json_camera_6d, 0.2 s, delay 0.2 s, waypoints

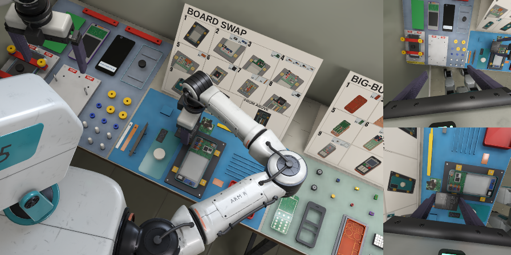R -3 5 1253, -7 42 91, -42 81 -40, 75. L -333 -162 1009, -7 43 90, 98 21 -2, 128. Base. Camera 2031, 7 -43 -90
{"right": {"position": [-0.003, 0.005, 1.253], "rotation": [0.903, 0.413, -0.120, -0.425, 0.811, -0.403], "gripper": 0.075}, "left": {"position": [-0.333, -0.162, 1.009], "rotation": [0.197, -0.879, 0.433, 0.978, 0.207, -0.025], "gripper": 0.128}, "base": [0.000, 0.000, 0.000]}

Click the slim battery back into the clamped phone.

{"right": {"position": [0.012, 0.086, 1.219], "rotation": [0.903, 0.409, -0.128, -0.424, 0.806, -0.413], "gripper": 0.072}, "left": {"position": [-0.333, -0.162, 1.009], "rotation": [0.197, -0.880, 0.432, 0.978, 0.207, -0.024], "gripper": 0.128}, "base": [0.000, 0.000, 0.000]}
